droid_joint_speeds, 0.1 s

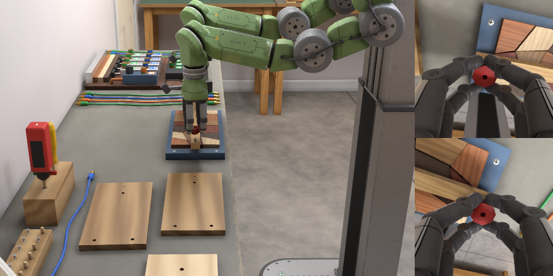R joints -3 -29 78 54 135 128 -154, 454 -179 90, 0 0 -100, 37 -93 0, 2, tips 20 -8 146, 18 9 147, -18 5 145, -18 -8 146. L joints -10 -30 82 48 44 -124 154, 453 130 91, 0 0 -100, 17 -99 0, 0, tips 20 7 146, 18 -8 146, -18 -6 145, -18 9 146. Torso joints 809. Base. Camera 424 1557 679, 0 -92 -40, -100 0 0

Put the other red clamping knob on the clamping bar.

[0.00, -0.03, 0.07, -0.04, -0.01, 0.01, -0.31, 1.00, 0.000, 0.000, 0.000, 0.000, 0.000, 0.000, 0.000, 0.000, 0.000, 0.000, 0.000, 0.000, 0.01, 0.02, 0.01, -0.04, 0.00, 0.00, 0.34, 1.00, 0.000, 0.011, 0.000, 0.000, -0.010, 0.005, 0.000, -0.015, 0.005, 0.000, 0.011, 0.005, -0.029, 0.000, 0.000, 0.00]
